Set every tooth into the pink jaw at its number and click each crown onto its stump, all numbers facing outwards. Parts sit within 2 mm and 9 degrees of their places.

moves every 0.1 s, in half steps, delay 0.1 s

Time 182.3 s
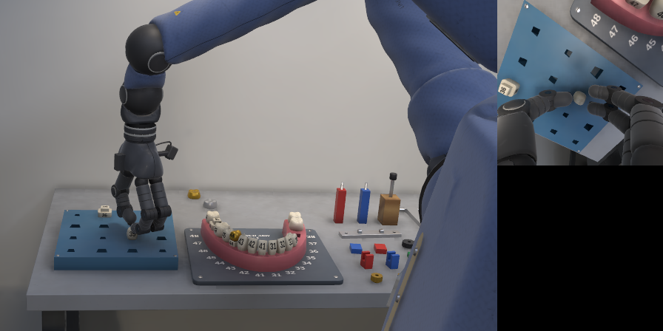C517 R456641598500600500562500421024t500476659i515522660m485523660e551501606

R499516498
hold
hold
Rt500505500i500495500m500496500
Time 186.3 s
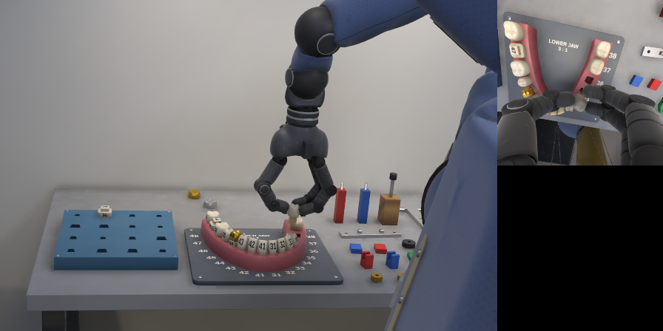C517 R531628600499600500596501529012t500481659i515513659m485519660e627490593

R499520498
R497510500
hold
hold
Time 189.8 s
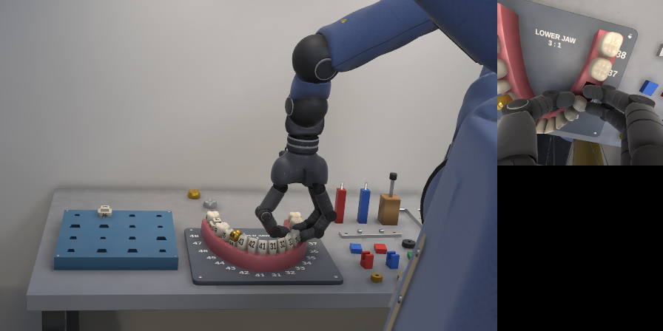C517 R532640599500600500595500530012t500481659i515513659m485519660e624497600

R496496498t500497500i500503500m500502500
R496490498t500499500i500501500m500501500
R499476498t500498500i500502500m500501500
R493462501502502499500t500494500i500509501m500506500
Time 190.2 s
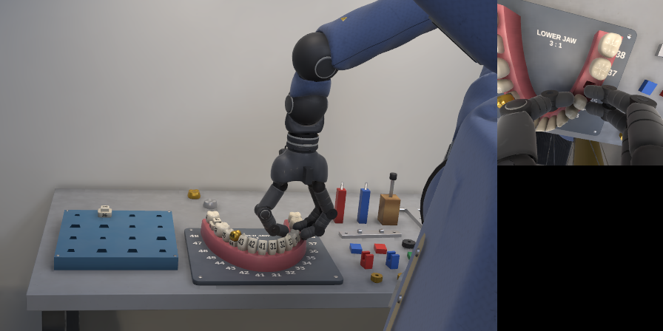C517 R532639599500600500595500530016t500479659i515515659m485520660e624496599

R471456505502508499500m500505500
R445462511500518500500t500496500i500508501
R420480518500532500500e450508524
R406494524500544500500e437532543
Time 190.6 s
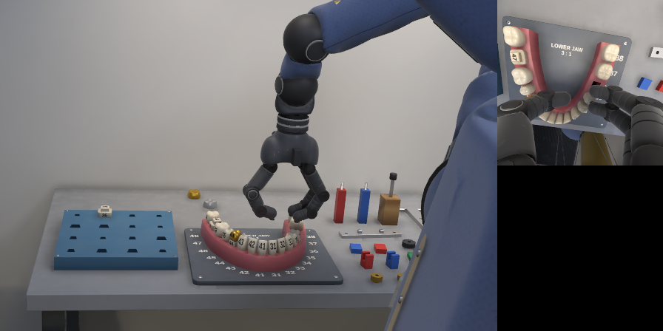C517 R522630602500600501598500518028t500473659i515524660m485525661e618493599

R399498524500548500500e432540547
R404500524498546501500e432530537
R405498522500546503500
R404498524501546502500
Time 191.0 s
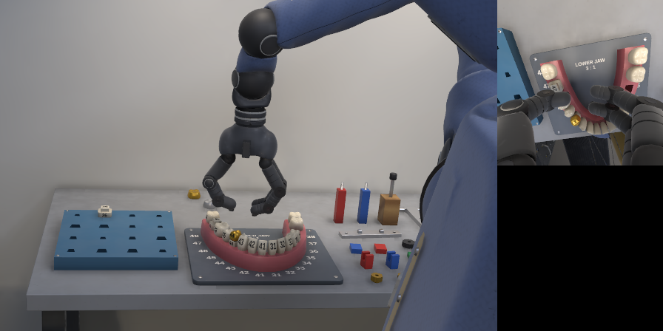C517 R502630607501600500599499483029t500473659i515525660m485525661e599496606

R404498524501548502500
R399500524501550502500
R394500528500552503500
R389500530500554503500
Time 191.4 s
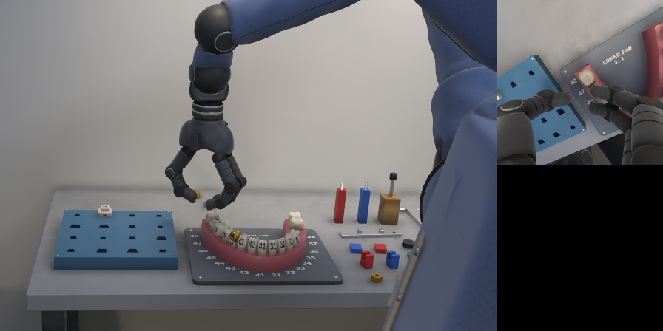C517 R481630612501600500586499449029t500473659i515525660m485525661e578496607

R381498531500558503500
R379498531501560502500
R377498532501562502500
R384500529501562502500e410540503
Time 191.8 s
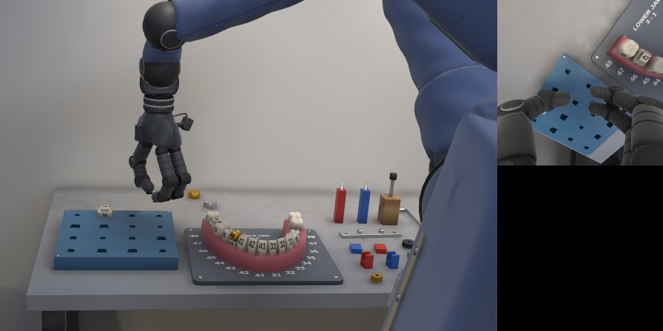C517 R459630618501600500561499421029t500473659i515525660m485525661e560497605

R398502526500560503500e427548508
R416510523501554504500e438544506
R437520517503540503500e453536505
R458526508501528502500e468534508
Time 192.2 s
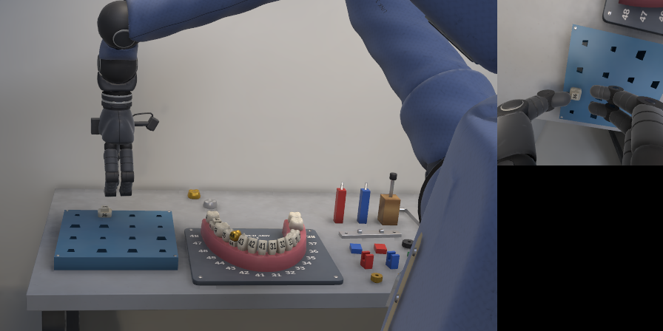C517 R438632624501600500521500402029t500473659i515525660m485525661e538505603

R480524503501514502500e486528511
R493518501
R497510500
hold
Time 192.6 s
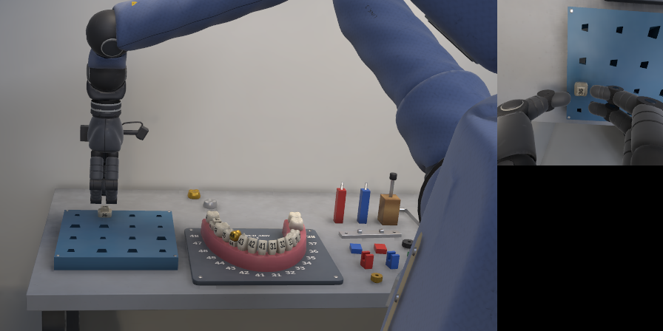C517 R435636625500600500515500401029t500473659i515525660m485525661e535507604

R499502498500500500500
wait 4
R502502499
hold
hold
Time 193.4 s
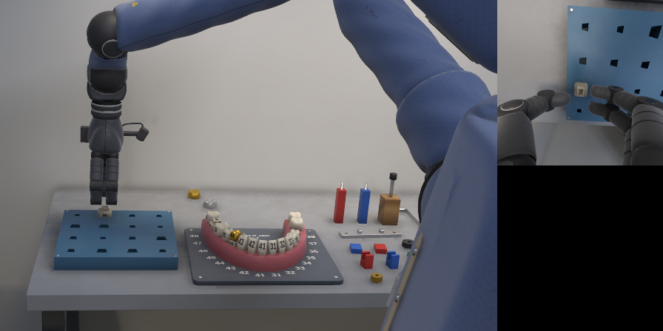C517 R436637625500600500515500401029t500473659i515525660m485525661e536508604

hold
R500512497
R502526499
R502536499
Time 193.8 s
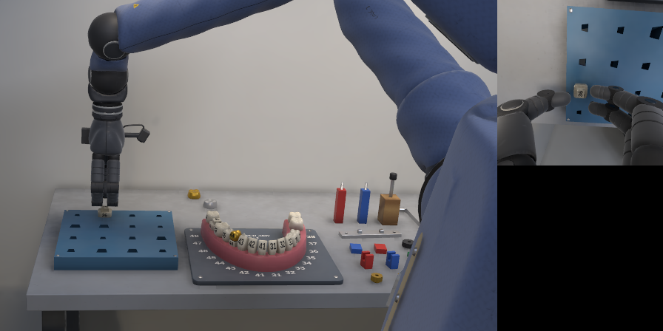C517 R436638625500600500515500401029t500473659i515525660m485525661e536508604

R499534498500502500500
R497526497
R499516498
R499508498
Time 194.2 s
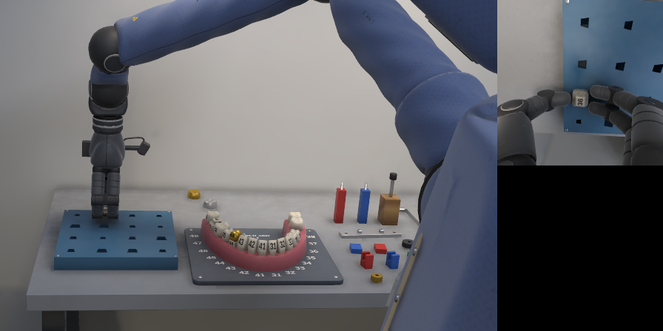C517 R437645625500600500514500401029t500473659i515525660m485525661e535511606

hold
hold
R497502500
R497504500
hold
Rm500501500
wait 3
R499502498t500505500i500496500m500496500
Ri500495500m500495500
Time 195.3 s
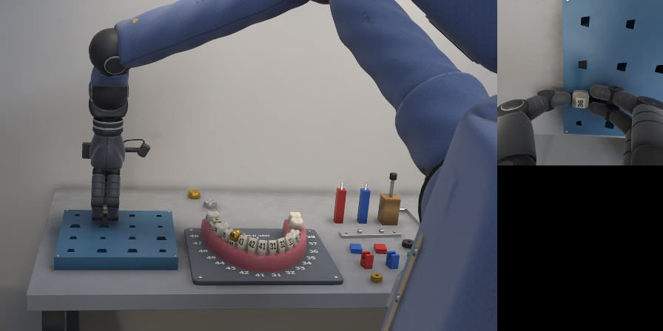C517 R437645625500600500514500401029t500474659i515525660m485525660e535512606

Rt500505500
Rt500498500i500495500m500501500
Ri500495500m500501500
hold
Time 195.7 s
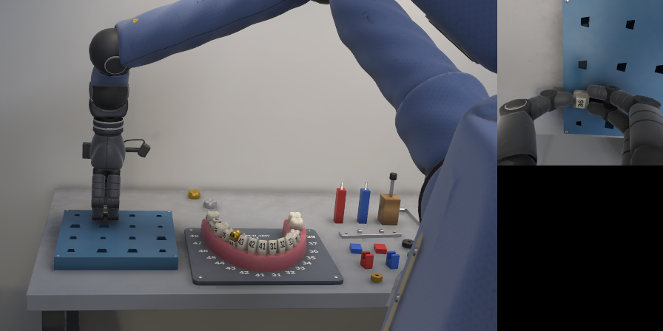C517 R437645625500600500514500401022t500476659i515518660m485523660e535511606

Ri500495500
Ri500495500
Rt500502500i500501500
Rt500504499i500499499m500498499
R497502500t500506498i500498499m500497499
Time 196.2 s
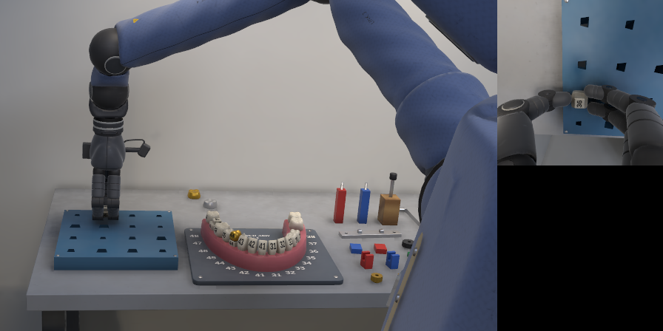C517 R437645625500600500514500401021t500476659i515516660m485523660e535511606

Rt500504498i500498499
Ri500497499m500497499
Rt500503499i500496499
hold
Rm500497499
hold
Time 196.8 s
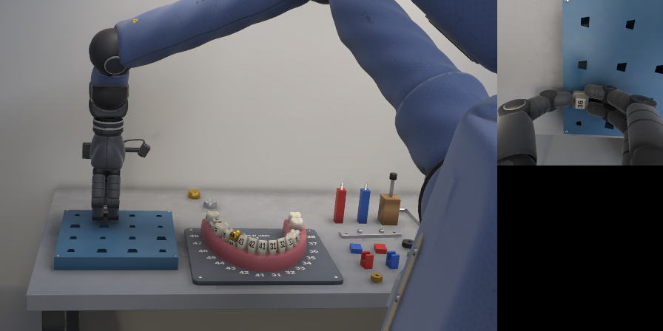C517 R437645625500600500514500401019t500477658i515516660m485521660e535511606

Ri500496498
R499500498t500504499
R499496498m500497499
R499490498
R499482498
R499472498
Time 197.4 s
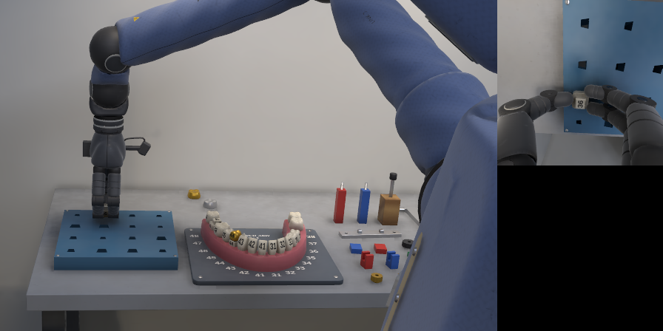C517 R437643625500600500514500401018t500478659i515516660m485522660e536510606

R499460498t500504498m500496499
R499444498
R502436496502498499500
R522438492502492499500
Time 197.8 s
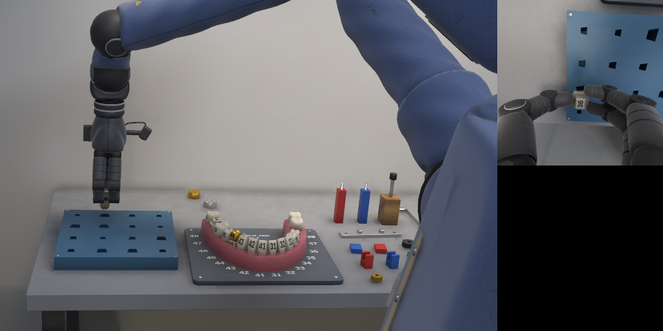C517 R437634625500600500514500401018t500478658i515516660m485521660e537507604

R547450488499484498500t500503499m500497499e559482509
R577470484499470498500t500502499i500497498e587490522
R601490478502460499500t500503499i500496498
R617500473502452499500
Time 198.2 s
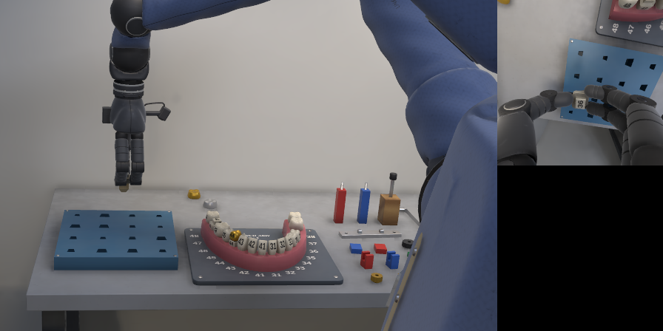C517 R452625622500600501533501406018t500477658i515515660m485521660e555500606

R623500471499450498500t500504498m500496498
R620500473499452498500
R611502475500456497500
R602504477499460496500e605528516
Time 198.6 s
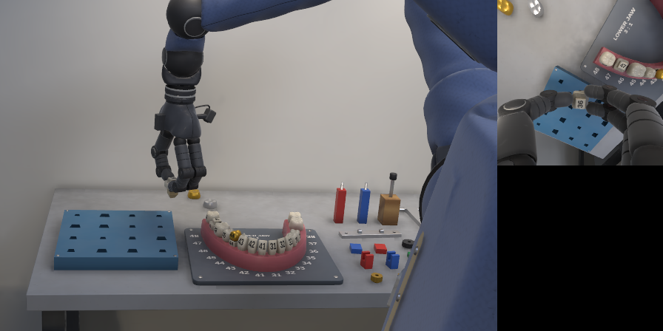C517 R478625616498600501563502423018t500477658i515515660m485521660e580500609

R592502480499462496500
R589502480500464497500
R585500481500466497500
R579502480500468497500e582518496
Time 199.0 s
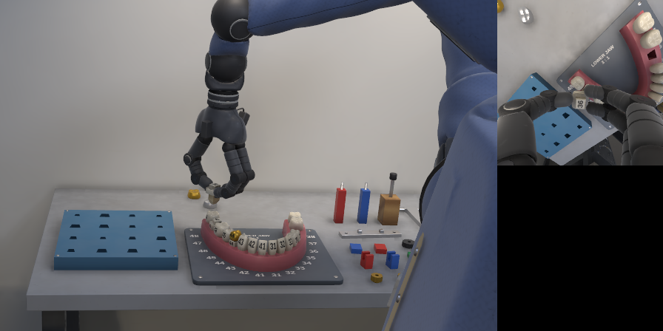C517 R497625612498600500581502442018t500477658i515515660m485521660e601506611

R576502483500468497500e572482475
R577500482500468497500e564442452
R587498481500464497500e560416431
R595498481500462497500e571436435
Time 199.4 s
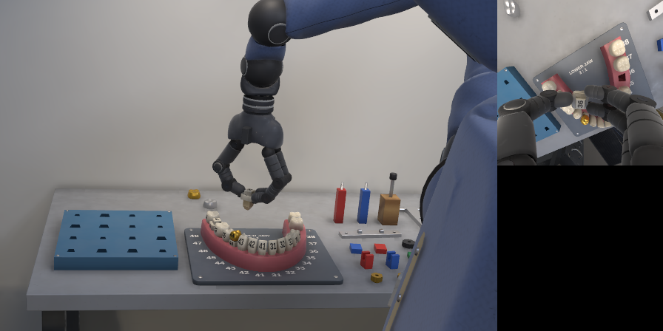C517 R514625609499600501593501464018t500477658i515515660m485521660e614494601

R593502482500464497500e581472451
R582512483499468498500e580500469
R557526488499478498500e566528496
R534538491e540540514
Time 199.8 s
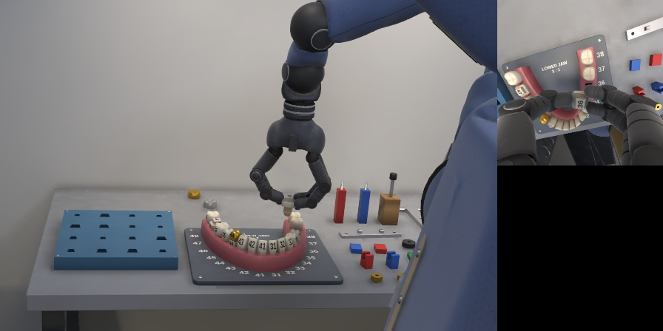C517 R531626606499600500599501484018t500477658i515515660m485521660e626490594

R512540496500498497500
R502530496t500502499i500497498m500498499
R496516498
hold
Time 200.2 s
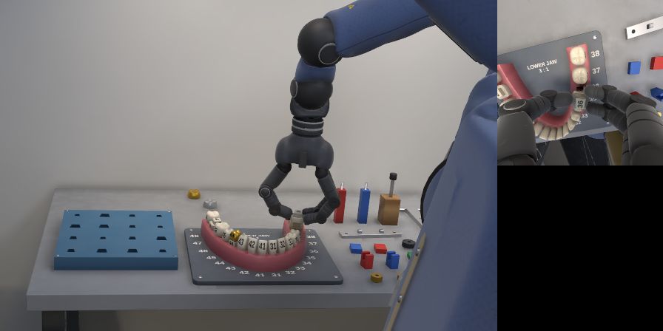C517 R534634605500600500599500487018t500477658i515515660m485521660e629496597

Rt500503499i500497499
hold
hold
hold
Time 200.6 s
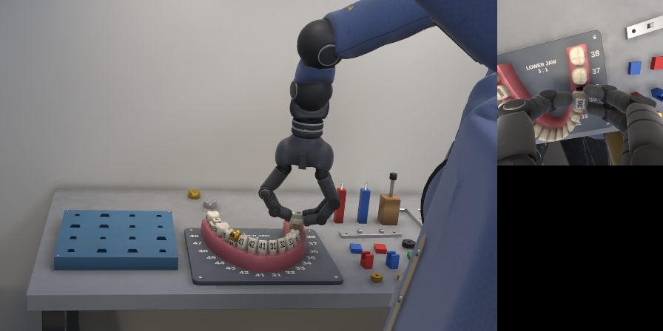C517 R534634605500600500599500487018t500477658i515515660m485521660e629496597

hold
R496500498
R495500497
hold
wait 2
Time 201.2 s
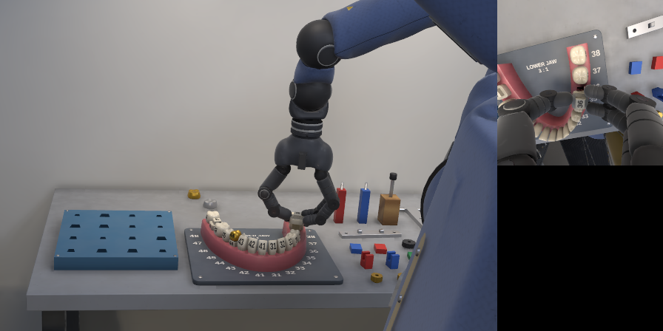C517 R534634605500600500599500487018t500477658i515515660m485521660e629496597

R497500500
R500502503500498500500
R500504503
R498506501
R497506500
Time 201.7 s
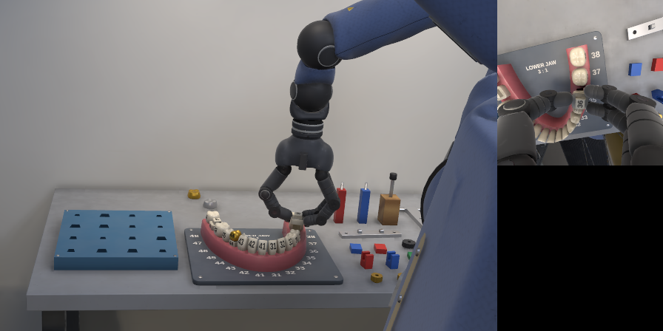C517 R534634605500600500599500487018t500477658i515515660m485521660e629496597

R497506500
R496506498
R496506498
R496506498
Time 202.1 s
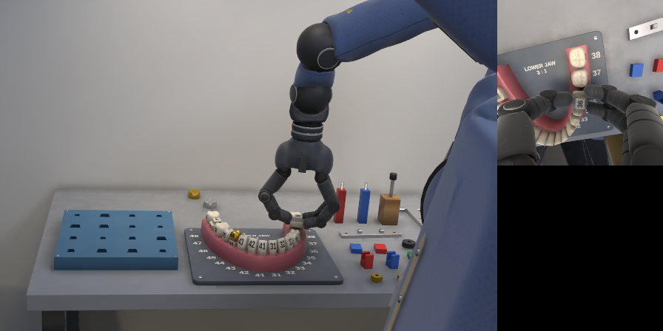C517 R534636606500600500599500487018t500477658i515515660m485521660e629497598

R496508498
R496508498
R496510498m500497499
R496500498t500504499
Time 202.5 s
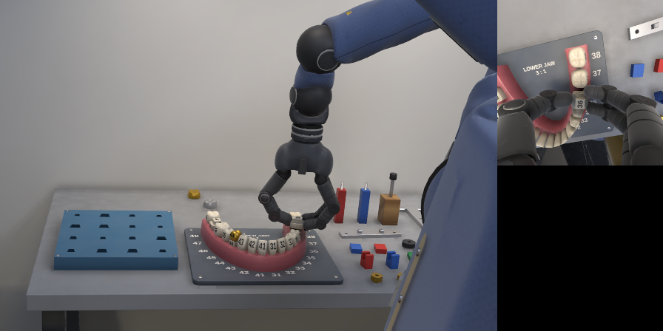C517 R534637606500600501599500487018t500477658i515515658m485521660e628498599

hold
hold
Rm500496498
hold
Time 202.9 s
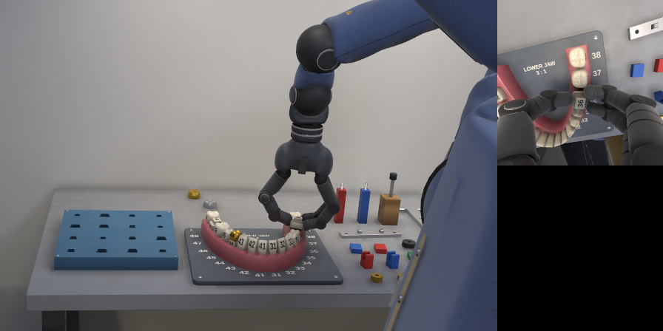C517 R534636606500600500599500487018t500477659i515515659m485521660e628498598

hold
R496500498t500502499i500498500m500498499
Rt500501500i500499500m500499500
Rt500500499i500499500m500500501
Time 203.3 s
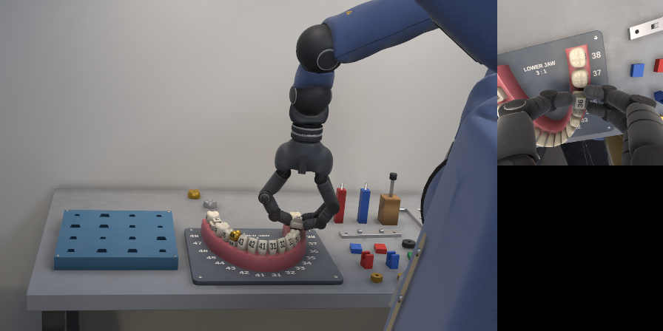C517 R534636606500600500599500487018t500477659i515515659m485521660e628497598

Rt500501500i500499500m500499500
Rt500501500i500499500m500499500
Rt500501500i500500499m500499499
Ri500500499
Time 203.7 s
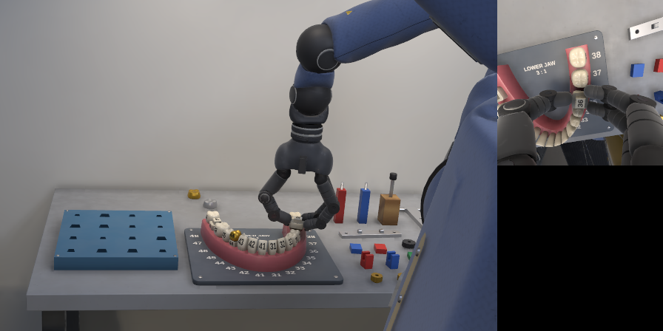C517 R534636606500600500599500487019t500476659i515515659m485522660e629497598

Ri500499500
Ri500499500
hold
Rt500499499i500502500m500502499
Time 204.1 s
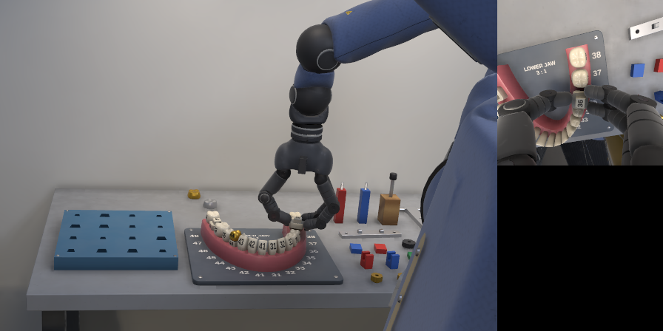C517 R534636606500600500599500487019t500476659i515515659m485522660e629498598

Ri500503500
Rt500498499
Rt500499500i500503500
Rt500497500i500508501m500503501
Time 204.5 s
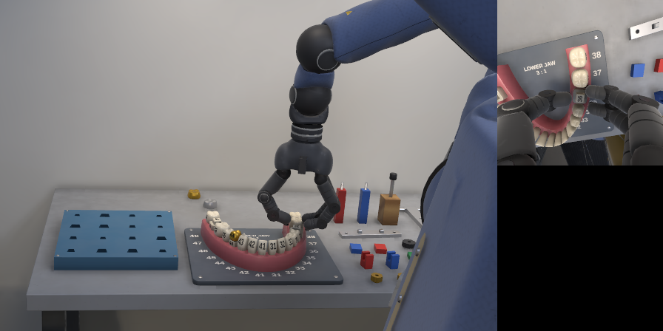C517 R534636606500600500599500487023t500475658i515518659m485524659e629498598

Rm500502501
hold
Ri500503500
hold
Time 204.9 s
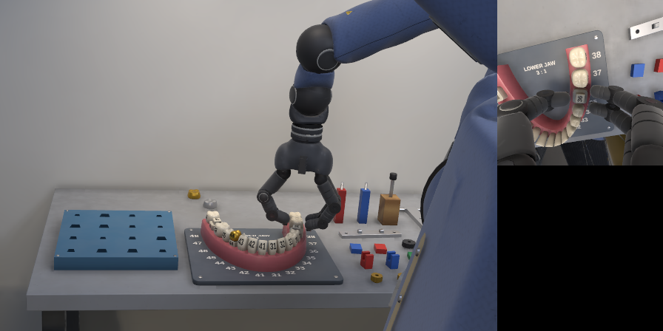C517 R534636606500600500599500487031t500472658i515526660m485526660e629498598

hold
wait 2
R494484502500502500500t500499500i500502500m500502500
R489470509500506500500
R476468527500518500500i500501500
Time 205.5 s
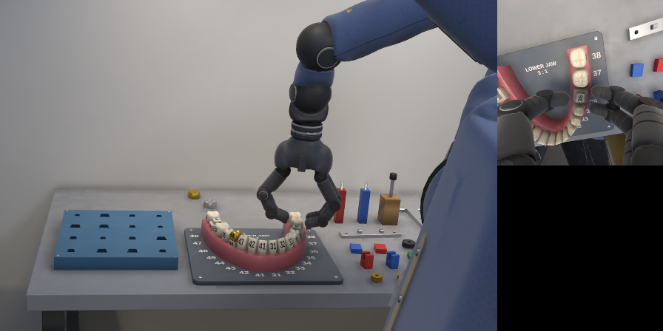C517 R533633607500600500599500486032t500472658i515527660m485527660e629496597

R461476547500534500500
R449486564500554500500
R444496568500570500500
R444500568500580500500
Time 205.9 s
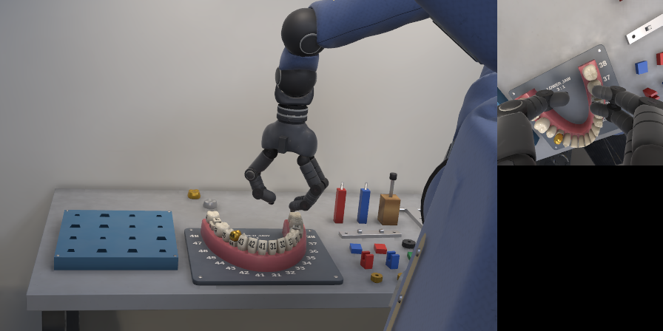C517 R524630619500600500587500451033t500472658i515528660m485527660e622499602

R444500568500584500500
R444500568501588502500
R446500567501588502500
R444500568501588502500
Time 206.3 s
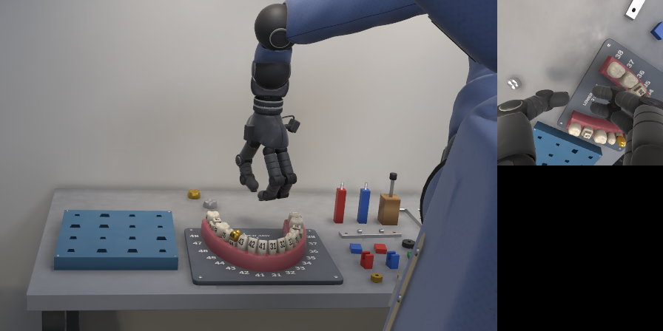C517 R514630631500600500549500413033t500472658i515528660m485527660e615504608

R446500567500586500500e449528526
R444500568500588500500
R445498569503588500500
R447500568503586500500
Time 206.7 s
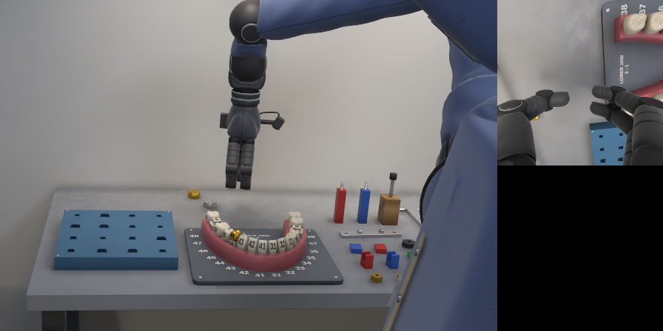C517 R501630648501600499479500402033t500472658i515528660m485527660e599510613

R446498567501586502500
R444500568501588502500
R446500567501586502500
R446500567501584502500
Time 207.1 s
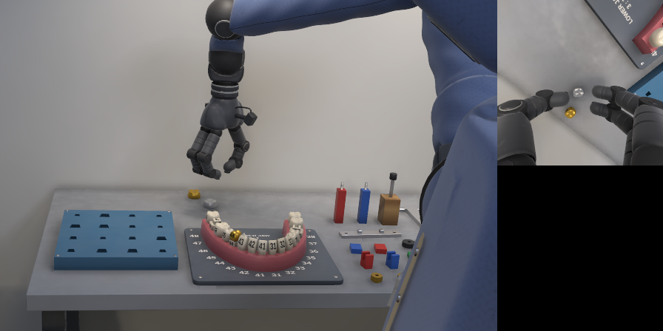C517 R492630661501600499430500428033t500472658i515528660m485527660e588512615

R446502567501580502500
R451520560501566502500
R460538550503550500500
R474554531504530502500
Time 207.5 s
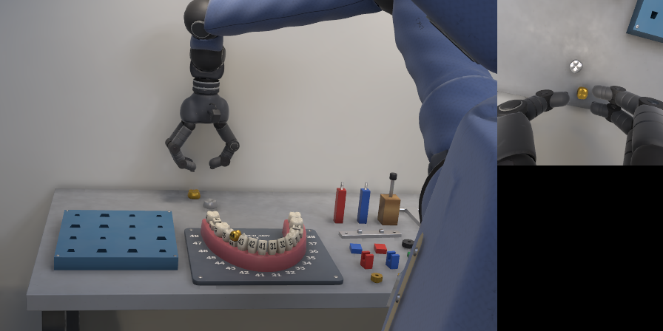C517 R481634675501600499403501477033t500472658i515528660m485527660e569517617

R486558514504514502500
R495546504504504502500
R497532497
R497516497
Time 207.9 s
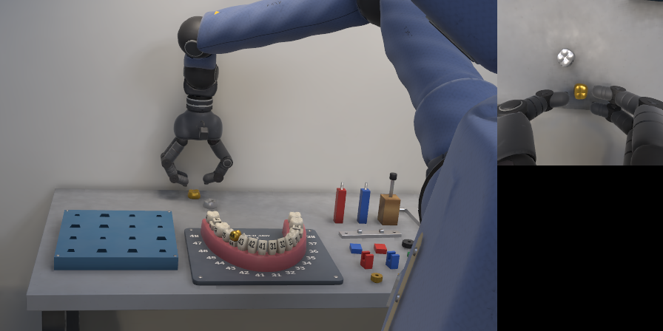C517 R479644677500600501401500484033t500472658i515528660m485527660e567522619

R499508498
hold
hold
hold
hold
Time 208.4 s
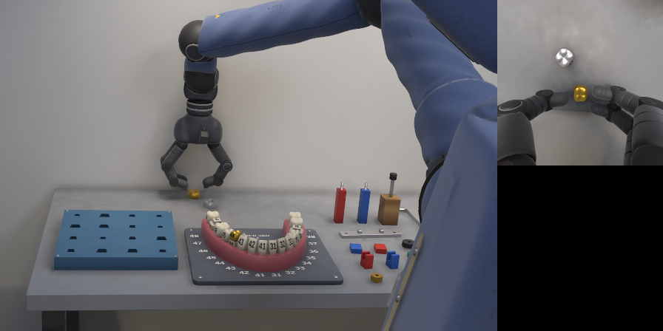C517 R479645677500600501401500484033t500472658i515528660m485527660e567522619

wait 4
R500502497
hold
hold
hold
R496510501502498499500
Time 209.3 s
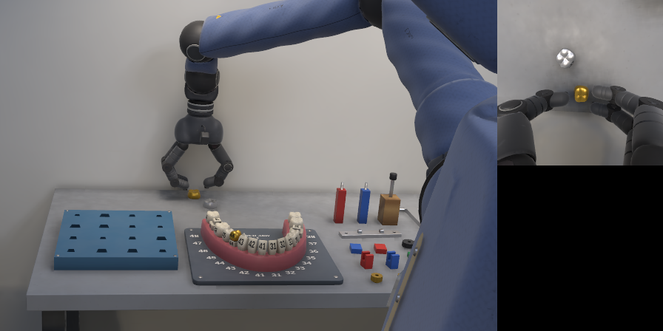C517 R479645677500600501401500484033t500472658i515528660m485527660e568523619

R493520503503494500500
R494526502
R498526501
R499520498
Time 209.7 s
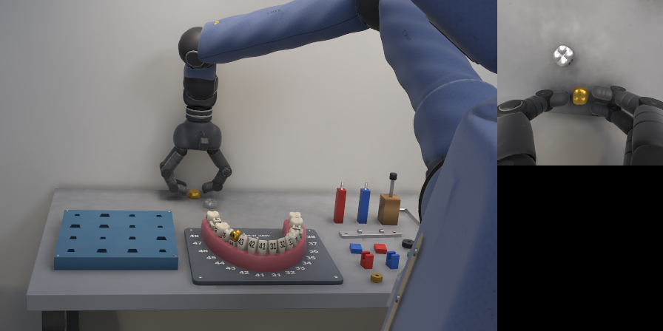C517 R479650678500600502402500481033t500472658i515528660m485527660e566524620

R499512498
R497506497
hold
hold
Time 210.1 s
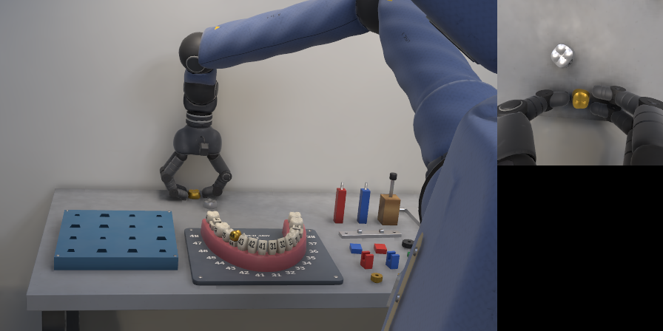C517 R479651678500600502402500481033t500472658i515527660m485527660e567525620

hold
R497502500
R497504500
hold
Ri500501501
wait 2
R499502498
R499500498t500504500i500497501m500496500
Rt500505500i500496501m500495500
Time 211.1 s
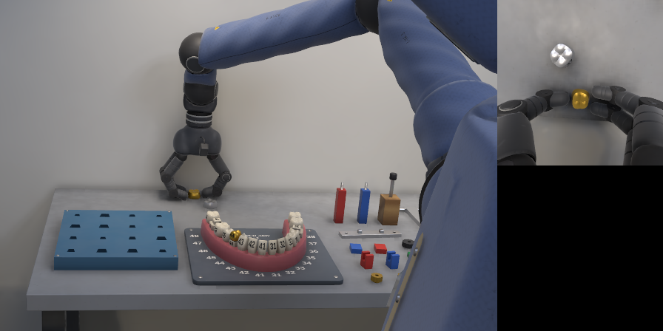C517 R479651678499600502402500481032t500472658i515527660m485527660e566525620

Rm500495500
Rt500503500i500495500m500495500
Ri500495500m500495500
Rt500498500i500500501m500499500
